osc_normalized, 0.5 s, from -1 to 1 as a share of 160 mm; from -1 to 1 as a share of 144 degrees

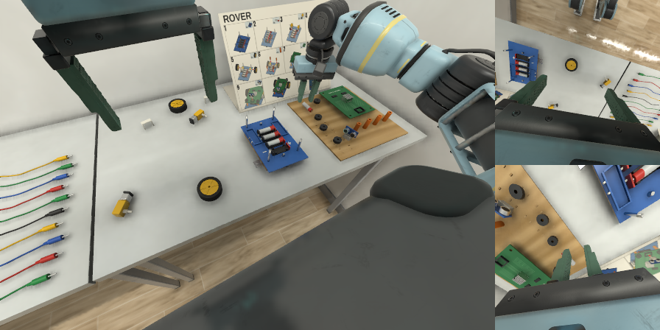R 597 -450 839, 0 0 -100, 43 90 0, 26. L 431 -34 1059, 0 0 -100, 0 100 0, 110. Base. Camera 210 -34 1198, 52 -27 -81, -46 -89 0

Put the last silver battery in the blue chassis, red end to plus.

[0.172, -0.324, -0.085, 0.001, 0.002, 0.146, 0.48, 0.000, 0.000, 0.000, 0.000, 0.000, 0.000, -1.00, 0.000, 0.000, 0.000]
